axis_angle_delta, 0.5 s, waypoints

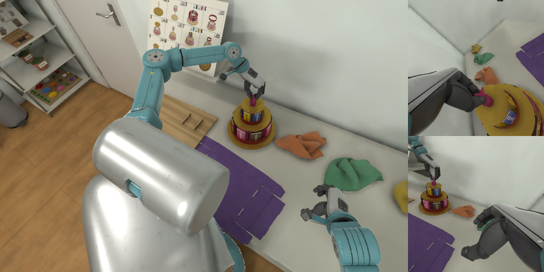R 418 -85 292, -15 40 -90, 93 37 0, 61, tips 15 9 124, 21 85 125, 4 85 125. L 530 388 239, 0 0 -100, -64 77 0, 0, tips 20 -39 124, 19 -57 126, 4 -48 124. Base. Camera 115 -177 990, 16 54 -83, 89 -44 -12

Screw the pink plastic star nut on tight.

right position: 0.0 0.1 0.0; gripper: 6.1; thumb: -0.1 0.0 0.0; index: -0.1 0.0 0.0; middle: 0.0 0.0 0.0
left position: 0.2 0.3 0.1; rotation: 0.00 0.02 -1.00 9.2; thumb: -1.1 -2.2 -1.0; index: 0.0 2.4 -1.1; middle: 0.1 0.4 -0.2
base: 0.0 0.0 0.0
